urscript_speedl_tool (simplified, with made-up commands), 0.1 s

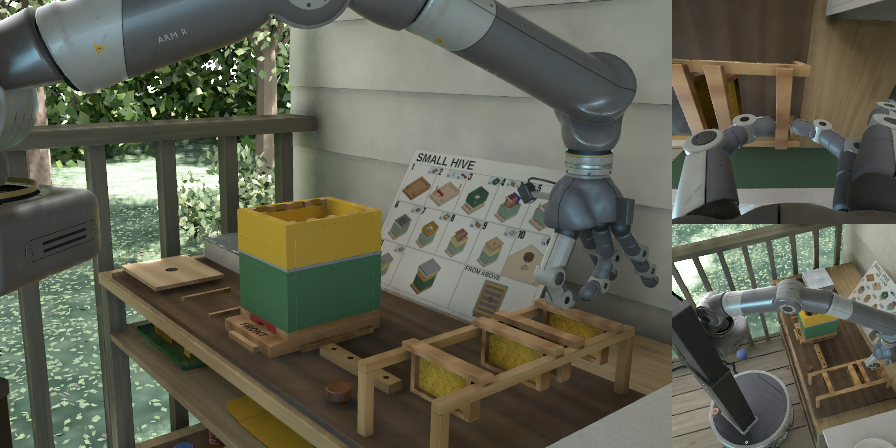R 331 314 893, 2 100 2, 81 -3 59, 18, tips 0 -22 158, 30 119 162, 0 20 160, -30 124 157. Base. Camera 445, 0 23 97, 100 0 0

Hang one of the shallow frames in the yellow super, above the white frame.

speedl(in_tool([-0.004, -0.003, 0.043, -0.06, -0.04, 0.01]), a=5)
rq_move(224)
set_thumb([0.000, 0.000, 0.000])
set_index([0.000, 0.000, 0.000])
set_middle([0.000, 0.000, 0.000])
set_ring([0.000, 0.000, 0.000])
set_base([0.000, 0.000, 0.00])
